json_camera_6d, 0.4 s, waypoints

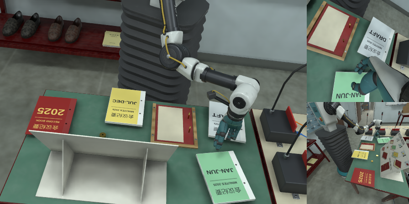R 237 158 1259, -32 94 11, 17 -6 98, 33, tips 15 23 125, 24 71 125, 6 71 125, -10 40 66, -21 39 59. Base. Camera 991, 11 -74 -66
{"arm": {"position": [0.237, 0.158, 1.259], "rotation": [-0.933, -0.332, 0.141, 0.169, -0.058, 0.984], "gripper": 0.033, "thumb": [0.015, 0.023, 0.125], "index": [0.024, 0.071, 0.125], "middle": [0.006, 0.071, 0.125], "ring": [-0.010, 0.040, 0.066], "little": [-0.021, 0.039, 0.059]}, "base": [0.000, 0.000, 0.000]}

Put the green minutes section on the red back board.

{"arm": {"position": [0.232, 0.187, 1.286], "rotation": [-0.935, -0.328, 0.137, 0.165, -0.060, 0.984], "gripper": 0.033, "thumb": [0.015, 0.023, 0.125], "index": [0.024, 0.071, 0.125], "middle": [0.006, 0.071, 0.125], "ring": [-0.010, 0.040, 0.065], "little": [-0.021, 0.039, 0.059]}, "base": [0.000, 0.000, 0.000]}
